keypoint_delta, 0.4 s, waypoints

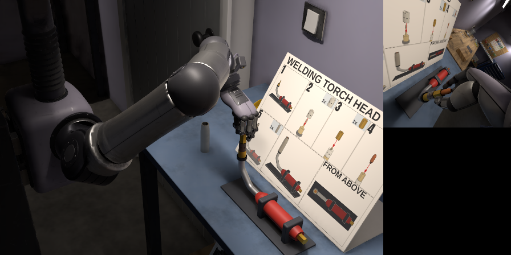R 115 719 980, -1 100 1, 62 1 -78, 12, tips 13 22 105, 13 56 105, 5 37 60, -8 34 55. Base. Camera 894, 0 58 81, 100 1 0

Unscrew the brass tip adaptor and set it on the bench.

R497500502540499507468499492t500500500i500500500m500500501r500500500 B500500500
